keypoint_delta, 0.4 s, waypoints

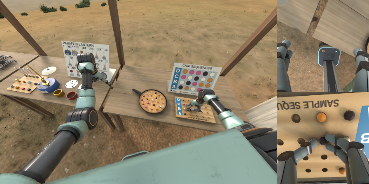R 473 754 381, 0 100 0, -98 0 18, 16, tips 0 -20 145, 12 13 146, -12 13 146. L -283 526 447, 0 100 0, 97 0 24, 126, tips 0 75 145, 12 -74 147, -12 -74 147. Base. Camera 793, 0 79 61, 100 0 0

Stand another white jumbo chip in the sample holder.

R498471500503500500495500501t500502501i500504500m500505501 L500500500 B500500500
